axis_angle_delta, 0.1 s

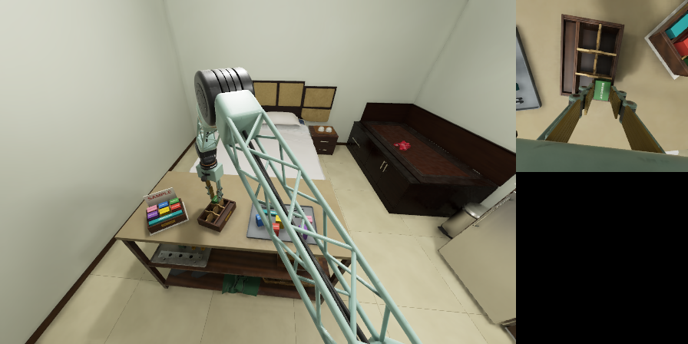R 787 540 895, 1 0 -100, 28 96 1, 41. Camera 66 217 1665, 79 7 -61, 8 -100 0

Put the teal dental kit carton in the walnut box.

position: 0.0 -0.1 0.9; rotation: 0.00 0.00 -1.00 0.5; gripper: 5.2
